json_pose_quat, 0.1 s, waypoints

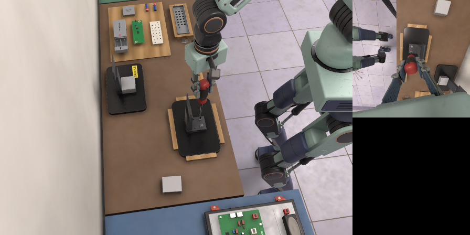R 444 122 1001, 0 0 -100, 88 48 0, 31. Base. Camera 497 722 1809, 3 -52 -85, -100 -2 -2
{"arm": {"position": [0.444, 0.122, 1.001], "rotation": [0.002, 0.510, 0.860, -0.002], "gripper": 0.031}, "base": [0.000, 0.000, 0.000]}

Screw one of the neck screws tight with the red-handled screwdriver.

{"arm": {"position": [0.444, 0.122, 0.998], "rotation": [0.002, 0.512, 0.859, -0.003], "gripper": 0.000}, "base": [-0.001, 0.000, 0.000]}
